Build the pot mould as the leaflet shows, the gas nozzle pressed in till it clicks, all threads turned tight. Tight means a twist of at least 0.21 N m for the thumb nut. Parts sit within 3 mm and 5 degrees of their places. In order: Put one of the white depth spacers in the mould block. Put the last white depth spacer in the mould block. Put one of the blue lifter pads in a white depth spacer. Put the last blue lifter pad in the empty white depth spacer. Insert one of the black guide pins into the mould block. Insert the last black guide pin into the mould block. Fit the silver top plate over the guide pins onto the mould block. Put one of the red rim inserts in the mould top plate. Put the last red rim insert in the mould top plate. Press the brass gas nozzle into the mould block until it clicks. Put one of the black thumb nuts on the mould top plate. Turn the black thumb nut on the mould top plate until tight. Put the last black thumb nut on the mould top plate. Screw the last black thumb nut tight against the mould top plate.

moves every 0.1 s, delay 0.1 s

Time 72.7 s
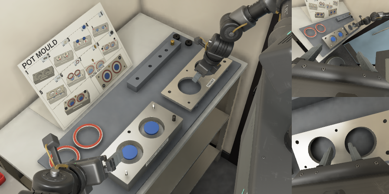C551 R549784510474595519561500579049e609671498 L468691364524566572595468499110e455665256

R500500500
R501500500500500500460
R501500500500500500460
R500499500500500500460
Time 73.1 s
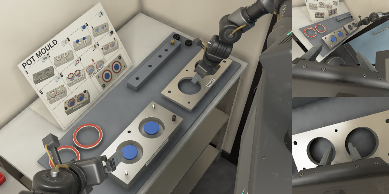C551 R549785510474595519561500579048e608671499 L468691364524566572595468499110e455665256

R500499500500500500460
R500500499500500500490
R500500499500500500490
R500500499500500500490
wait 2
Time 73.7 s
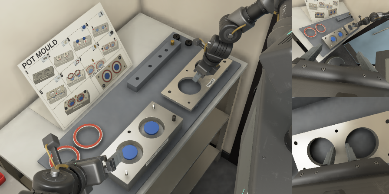C551 R549785510474595520561500579032e608671499 L468691364524566572595468499110e455665256

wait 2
R501489499e506496499
R500476499
R498465499
R496457495
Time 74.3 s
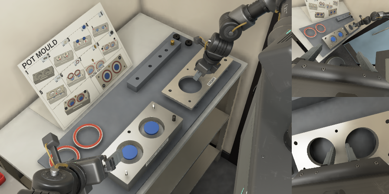C551 R549781510475595519561500579032e611670498 L468691365524566571595467499110e455665256

R491459486
R483466477
R476479469
R473488465500499500500
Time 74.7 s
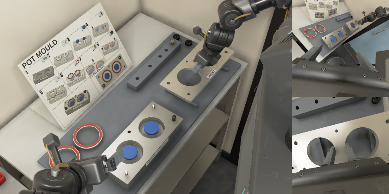C551 R546766504475595520562500579032e616668496 L469691364524566571595468499110e455665256

R473494463
R474496463
R475496463
R475496463
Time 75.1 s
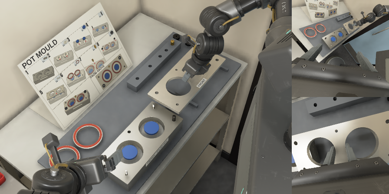C551 R534764490475595520562500579032e601670500 L468691365524566571595468499110e455665256

R474497462
R475497463e444506501
R475497463e439503497
R475496464e438503492
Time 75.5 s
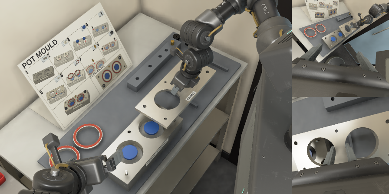C551 R523764474475595520562500579032e578673502 L468691365524566571595468499110e455665256

R475496463e435502486
R475497462e432496481
R475497462e430488475
R476496463e433483470
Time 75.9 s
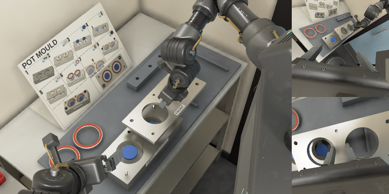C551 R512764459475595520562500579032e550674497 L468691365524566571595468499110e455665256

R476496464e440485466
R476497463e443485461
R476498463e450489460
R476499465e458494463
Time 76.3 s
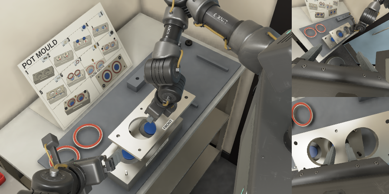C551 R501764444475595520562500579032e523668483 L468691365524566571595468499110e455665256

R480502471
R486505478
R494503488
hold
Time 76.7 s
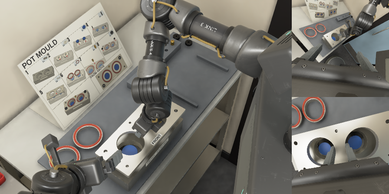C551 R492766432475595520561500579032e509669469 L468691364524566572595467499110e455665256

hold
hold
hold
hold
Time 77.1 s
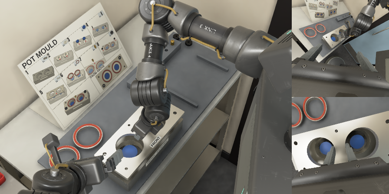C551 R492767431475595519561500579032e508669469 L468691365524566571595468499110e455665256

R500498499
R500500500
R500502501
R500503501
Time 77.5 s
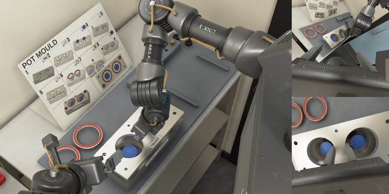C551 R492768431475595519561500579032e508670469 L468691364524566572595467499110e455665256

R500503500
R500502500
R501502499
R501502499
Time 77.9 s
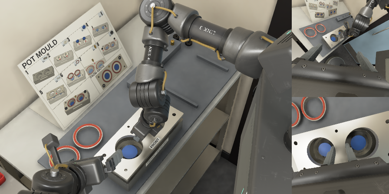C551 R491770431475595519561500579032e509672469 L468691364524566571595467499110e455665256

R501502499
R501502500
R501503500
R501503499
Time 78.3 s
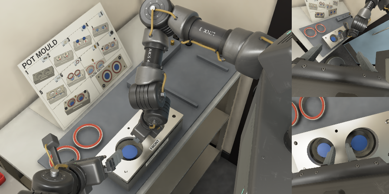C551 R491772431475595519561500579032e509674469 L468691364524566571595468499110e455665256

R501502499
R501502499
R501501499
R501500499
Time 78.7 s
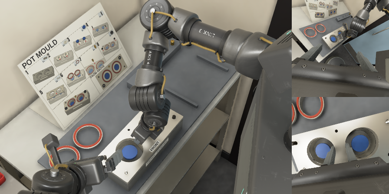C551 R491775431475595519561500579032e509676469 L468691364524566571595468499110e455665256

hold
hold
hold
R500497499
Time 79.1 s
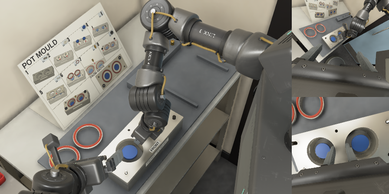C551 R491775431475595519561500579032e509676469 L468691364524566572595468499110e455665256

hold
hold
hold
R500500500500500500510
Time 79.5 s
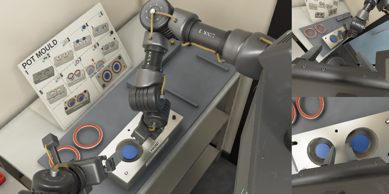C551 R491775431475595519561500579032e509676469 L468691365524566571595468499110e455665256

hold
hold
hold
R501498500
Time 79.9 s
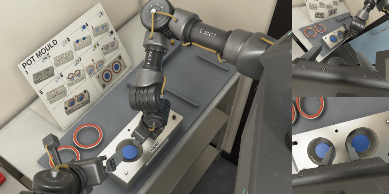C551 R491775431475595519561500579042e509676469 L468691364524566572595468499110e455665256

R501490500
R498481499500499500496
R486476494501493501500
R472476487501488501500
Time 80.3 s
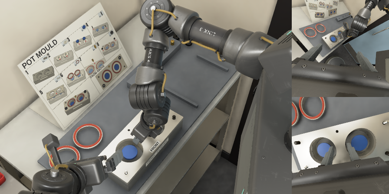C551 R491771431475595519561500580038e509673470 L468691364524566572595468499110e455665256

R460484482501488501500
R455493480500490500496
R452498479500490501500e486497483
R451499478500489501497
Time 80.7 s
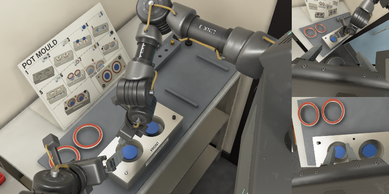C551 R476764425471594516547500588034e505668465 L468691364524566572595468499110e455665256

R452499479500488501500
R452500479500488501500
R453501479500489501500
R453503479500490502495
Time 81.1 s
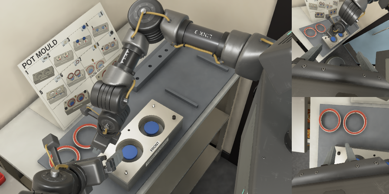C551 R455764416468594511531500595031e499668456 L468691364524566572595468499110e455665256

R454509480500489502500
R459516483500488501500
R470520490500489501500e492513479
R482520495500492502500
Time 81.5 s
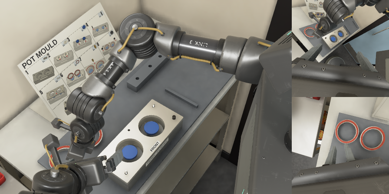C551 R435768407466594505515500599026e494672445 L468691364524566572595468499110e455665256

R492514499500495501500
hold
hold
hold
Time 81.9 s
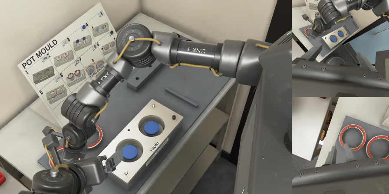C551 R430773406464593503507500600026e492676441 L468691364524566572595468499110e455665256

hold
hold
R497509501
R493518502500500501500
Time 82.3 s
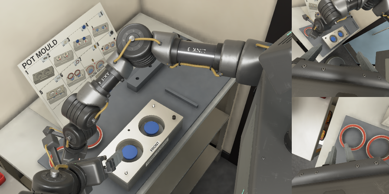C551 R430774406464593502507500600026e492676441 L468691364524566572595468499110e455665256

R491522501
R490522501
R491521501
R493518500
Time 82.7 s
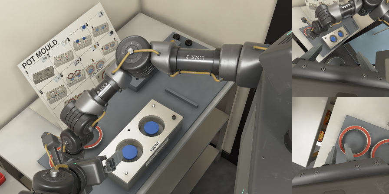C551 R426783407464593503507500600026e492683437 L468691364524566572595468499110e455665256

R496509500
hold
hold
R500500500500500500474
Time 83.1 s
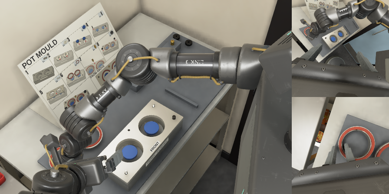C551 R425787407464593502507500600026e492687434 L468691364524566572595468499110e455665256

hold
hold
hold
hold
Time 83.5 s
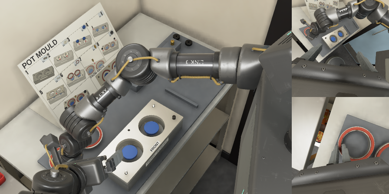C551 R425787407464593503507500600010e492687434 L468691364524566572595468499110e455665256

hold
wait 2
R501488500
R501475500
R501465500500501500500
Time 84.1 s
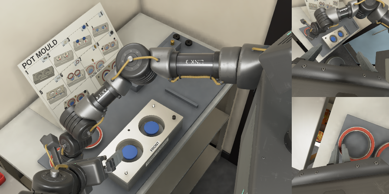C551 R425785407464593502507500600010e492686435 L468691364524566572595468499110e455665256

R505461500
R516459500
R528462501500501500500e506467523
R540473500
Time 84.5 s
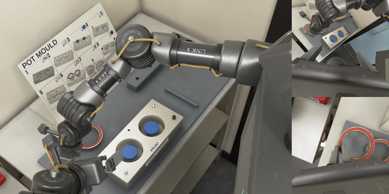C551 R428769407463593503508500600010e492674442 L468691364524566572595467498110e455665256

R549485501500501499500
R553495501500501499500
R554500500500501499500
R554501500
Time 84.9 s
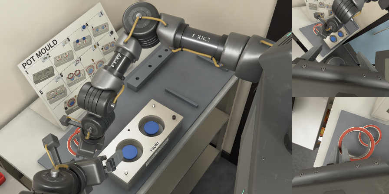C551 R447761407463593503509500600010e497666452 L468691364524566572595468498110e455666256

R554502500500501499500
R554505501e503501506
R550509500e500504501
R538514500500501499500
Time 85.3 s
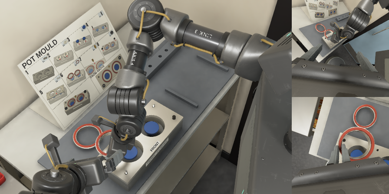C551 R470762407463593503510500599010e500667457 L468691364524566572595468498110e455666256

R522517500
R512514500
R503504500
R500500500501501500500
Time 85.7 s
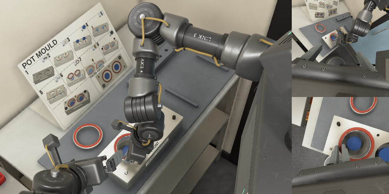C551 R481768407464593504511501599010e500672457 L468691364524566572595468499110e455665256

hold
hold
R500500500
R499502501
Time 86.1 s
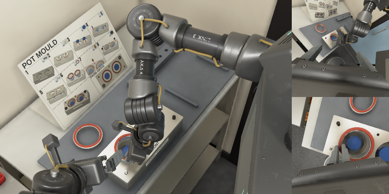C551 R481768407464593505512500599010e499672456 L468691364524566572595468499110e455665256

R498504501
R499505501
R500505500
R500506500
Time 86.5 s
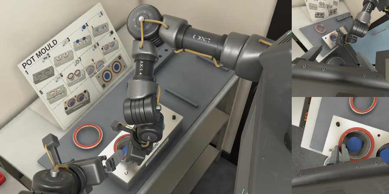C551 R480769407464593505512500599010e500673457 L468691364524566572595468499110e455665256

R500506500
R500505500
R500504500
hold
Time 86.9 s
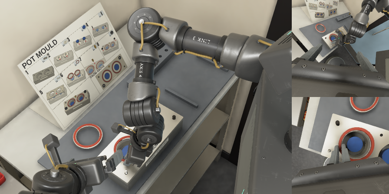C551 R480772407464593505512500599010e500675457 L468691364524566572595468499110e455665256

hold
R501502500500500500510
hold
hold
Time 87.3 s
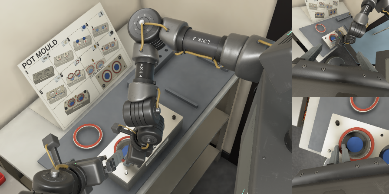C551 R480772407464593505512500599013e500676457 L468691364524566572595468499110e455665256

hold
R500498499
R500488499
R497479504
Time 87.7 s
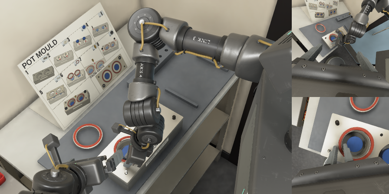C551 R480771407464593505512500599020e500675457 L468691364524566572595468499110e455665256

R489478518500502500500
R481483532499503500503
R476491541499503499500
R474497545500503499504e524494531
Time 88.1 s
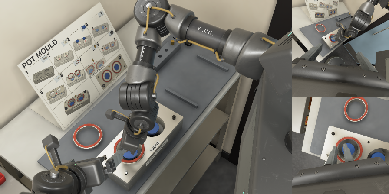C551 R475763416464593505515500599020e504668464 L468691364524566572595468499110e455665256

R474500544500503500500e522497526
R474501543e521498522 Le500499500
R474502544500502500500
R474505542500503500500
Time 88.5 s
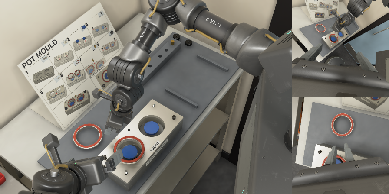C551 R464763436465594506518500598024e514667476 L468691364524566572595468499110e455665256

R475512539500503500500
R476518534500503500503
R483521521500503500500
R490519510
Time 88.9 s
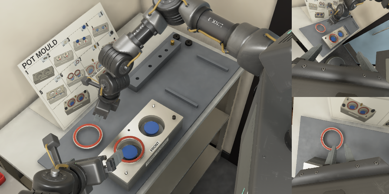C551 R453769452466594507523501597027e518670479 L468691364524566571595468499110e455665256

R496510503501501501500
R499502500
hold
hold
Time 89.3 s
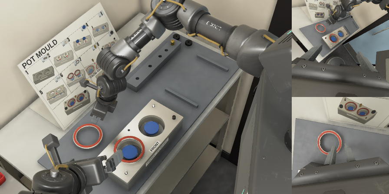C551 R452773453466594508524500597027e517674478 L468691364524566572595468499110e455665256

hold
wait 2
R497509500
R493518501
R492523502
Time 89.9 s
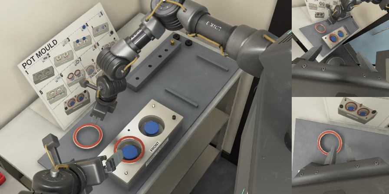C551 R451774453466594508524500597027e516675477 L468691364524566572595468499110e455665256

R491523503500501500500
R493521502
R494517501
R497510501
